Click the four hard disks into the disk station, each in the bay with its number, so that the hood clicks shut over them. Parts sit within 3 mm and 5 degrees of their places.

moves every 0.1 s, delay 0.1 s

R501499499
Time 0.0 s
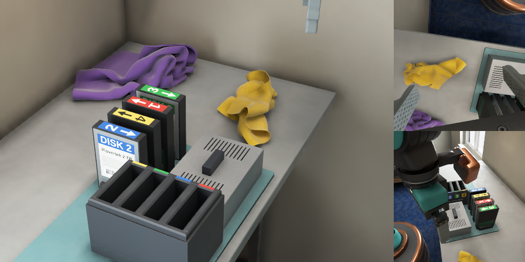C535 R555632532500600500490500400110

R494502497500497500500
R483507495500492500500
R467514492500485500500
R452520490500479500500
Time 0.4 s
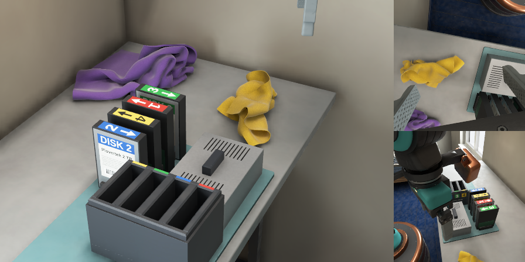C535 R552634532500600500496500400110

R442524489500475501500
R438527487500473501500
R437528487500472501500
R436528487500471501500
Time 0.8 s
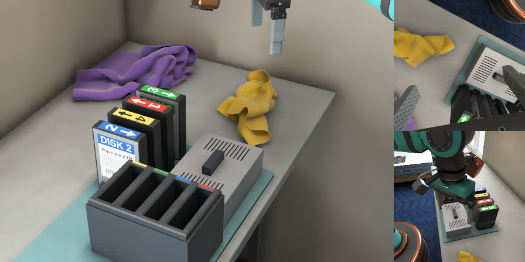C535 R532643528500600500525500403110

R435528487500471501500
R435528487500471501500
R435528487500472501500
R436528487500472501500
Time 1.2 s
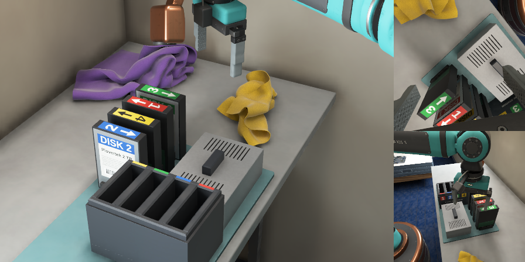C535 R509653524500600500557500418110

R436528487500472501500
R438527487500472501500
R445523489500475501500
R456518491500480500500
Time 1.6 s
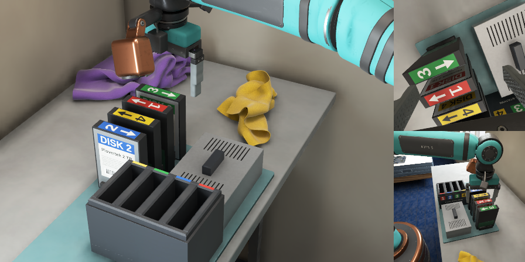C535 R487663520500600500581500441110

R471511494500487500500
R486506496
hold
hold
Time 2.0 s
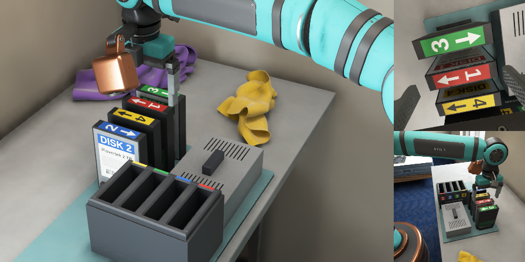C535 R478667518501600500589500454110

hold
hold
hold
R501498499
R502497498
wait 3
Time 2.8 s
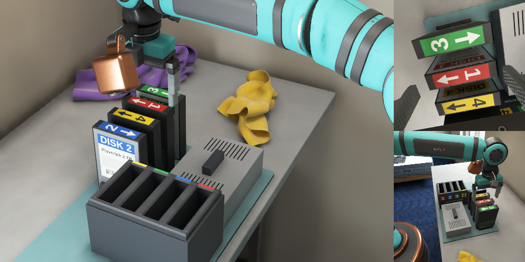C535 R478667518500600500589500454110

R501500499
R502508499
R502517498499500501500
R502524498
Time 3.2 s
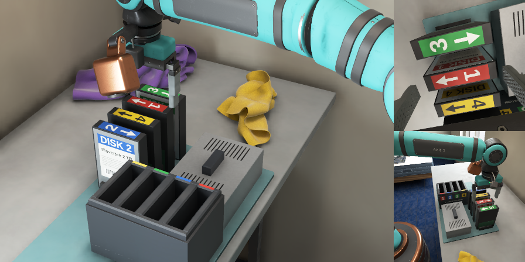C535 R478669518500600500589500454110

R502526498
R502522499
R501516499
R501508499
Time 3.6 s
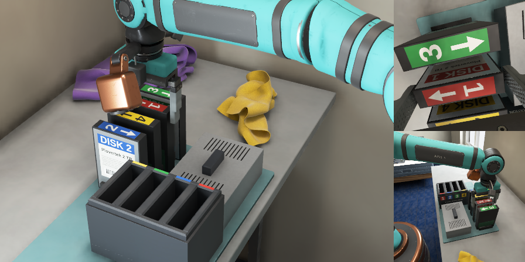C535 R478677518499600499589500454110

R500503499501500500460
R501500499501500500460
R501499499500500500460
R501499499500500500490
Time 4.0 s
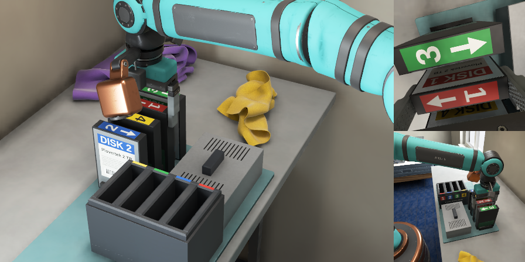C535 R478679518500600500589500454101

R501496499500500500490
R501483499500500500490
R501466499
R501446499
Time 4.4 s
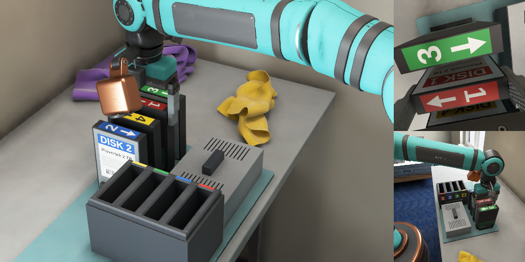C535 R478677518500600499589500454101

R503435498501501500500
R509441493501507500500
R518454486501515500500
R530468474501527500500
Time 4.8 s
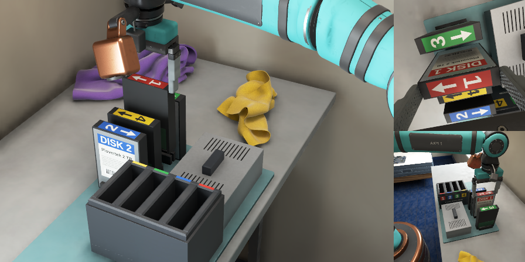C535 R480657517500600500586500450091

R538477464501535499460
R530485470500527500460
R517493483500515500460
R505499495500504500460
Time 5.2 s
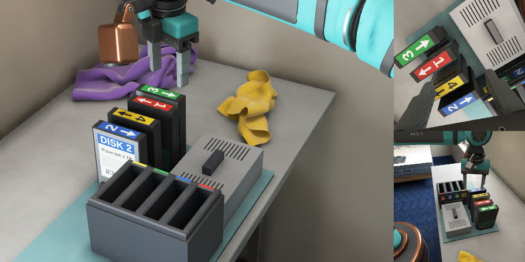C535 R490650507500600501565501424055

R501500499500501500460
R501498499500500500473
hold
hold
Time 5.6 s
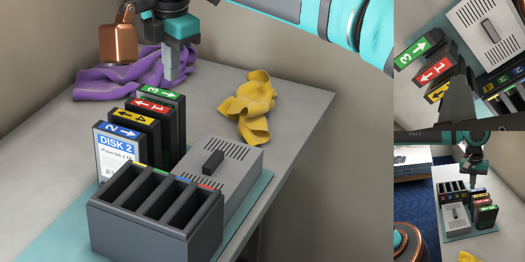C535 R491650507500600501563500422000

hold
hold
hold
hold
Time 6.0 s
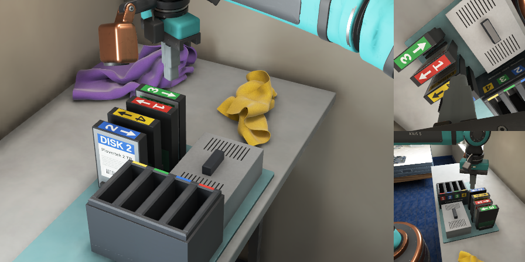C535 R491650507500600500563500423000

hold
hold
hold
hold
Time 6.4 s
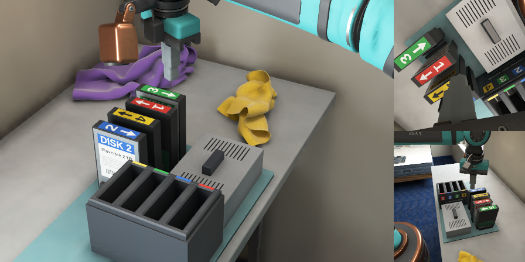C535 R491650507500600500563500423000

hold
R495507504500494500540
R489517510500487500540
R481531518500479500540
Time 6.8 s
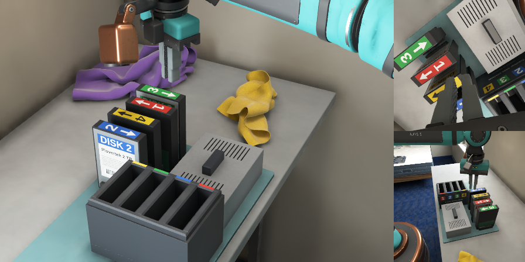C535 R490651507500600501566500425019

R477538522500474500540
R478536521500475500540
R482528516500479501540
R490515509500487501522
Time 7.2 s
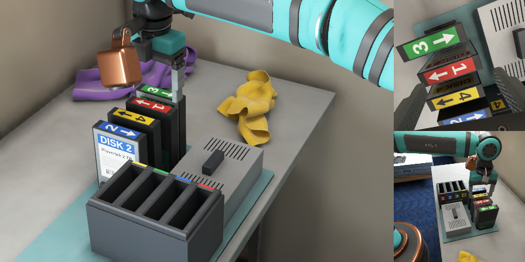C535 R482664515501600500584500446099

R496506503
hold
hold
hold
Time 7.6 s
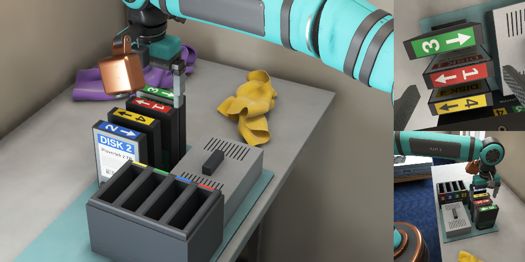C535 R480667516500600500589500454110

R501508500
R501518500
R501526500
R501527499500500499500
R501522499
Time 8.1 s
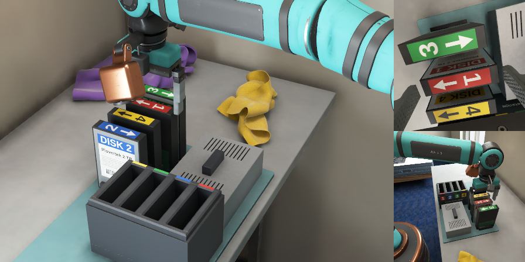C535 R480672517500600500589500454110

R501516499
R501508499
R501503499500500501460
R501500499500500500460
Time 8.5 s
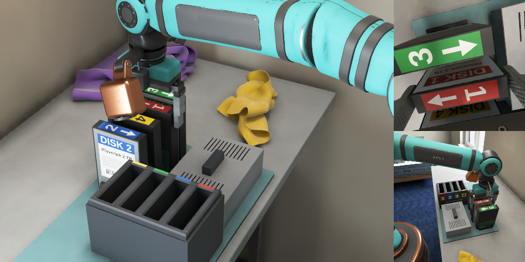C535 R480679517501600500589499454110

R500499499500500500460
R500499499500500500490
R501496499500500500490
R501483499500500500490
